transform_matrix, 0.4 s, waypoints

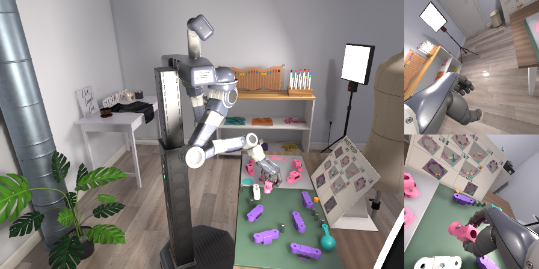R 274 -324 118, -1 0 -100, 64 -77 -1, 31, tips 15 22 124, 24 69 125, 6 69 125, -10 43 56, -22 41 51. L 302 471 212, 0 0 -100, -100 -8 0, 49, tips 15 -15 124, 21 -79 125, 4 -79 125, -12 -79 122, -28 -81 109. Base. Camera -400 -1278 849, 31 87 -38, 94 -35 -4
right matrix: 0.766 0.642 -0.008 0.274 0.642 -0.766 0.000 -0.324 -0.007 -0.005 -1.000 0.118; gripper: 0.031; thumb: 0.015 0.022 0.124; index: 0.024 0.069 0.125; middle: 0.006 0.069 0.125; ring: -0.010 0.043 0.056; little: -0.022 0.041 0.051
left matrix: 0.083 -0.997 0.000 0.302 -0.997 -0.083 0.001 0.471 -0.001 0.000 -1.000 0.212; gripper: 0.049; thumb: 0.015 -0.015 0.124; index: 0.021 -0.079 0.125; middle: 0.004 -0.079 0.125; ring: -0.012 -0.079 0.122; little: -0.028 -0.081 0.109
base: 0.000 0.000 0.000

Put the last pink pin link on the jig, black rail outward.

right matrix: 0.412 0.911 -0.003 0.354 0.911 -0.412 -0.003 -0.229 -0.004 -0.002 -1.000 0.117; gripper: 0.016; thumb: 0.017 0.049 0.116; index: 0.022 0.056 0.121; middle: 0.005 0.055 0.120; little: -0.021 0.041 0.051
left matrix: 0.083 -0.997 0.000 0.303 -0.997 -0.083 0.002 0.471 -0.002 0.000 -1.000 0.212; index: 0.021 -0.079 0.126; middle: 0.004 -0.078 0.125; little: -0.027 -0.081 0.109
